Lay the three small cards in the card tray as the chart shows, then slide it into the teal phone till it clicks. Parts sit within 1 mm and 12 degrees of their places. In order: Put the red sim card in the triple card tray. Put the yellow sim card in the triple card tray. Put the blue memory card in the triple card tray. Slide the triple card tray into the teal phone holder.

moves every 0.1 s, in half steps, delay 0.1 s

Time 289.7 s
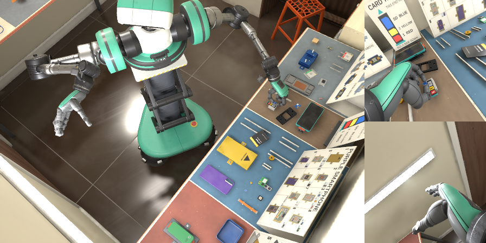C560 R378746386525538411403512478096t515488623i521606624m504606625r487607622l472604602e322759467 L585856467485597481422500563003t518467607i518441609m507456568r490458560l478459555e543808572

hold
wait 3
L495502491
L488506484
L490508487500502500500
L495506496
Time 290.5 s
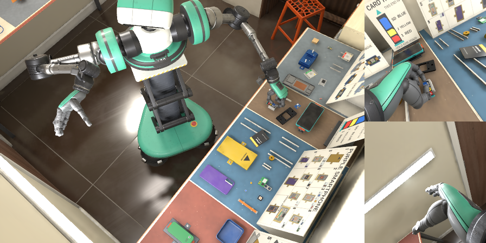C560 R378746386525538411403512478096t515488623i521606624m504606625r487607622l472604602e322759467 L584857465485597481422500563003t518467607i518441609m507456568r490458560l478459555e544809571

L500504500
L500502500
hold
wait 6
Lt500499499i500502499
Lt500501500i500501500
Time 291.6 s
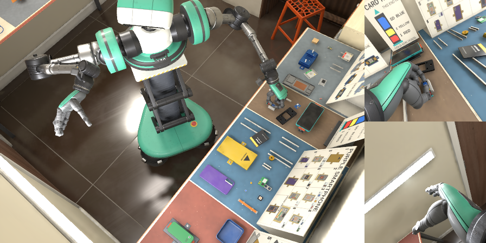C560 R378746386525538411403512478096t515488623i521606624m504606625r487607622l472604602e322759467 L583858465485597481423500564003t518467607i518441609m507456568r490458560l478459555e544809570

Li500499500
Lt500502500i500498500
Lt500502500i500496500m500500501
Lt500501500m500500503r500500502l500501502
Li500498499m500500505l501502503
